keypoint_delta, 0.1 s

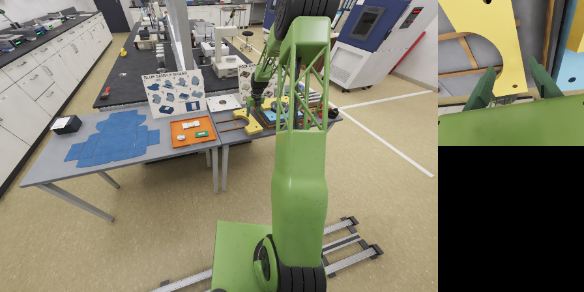R 236 628 846, 0 100 0, 93 0 36, 64. Base. Head 5 49. Camera 704, 0 75 66, 100 0 0

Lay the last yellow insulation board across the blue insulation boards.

R502529494 B500500500
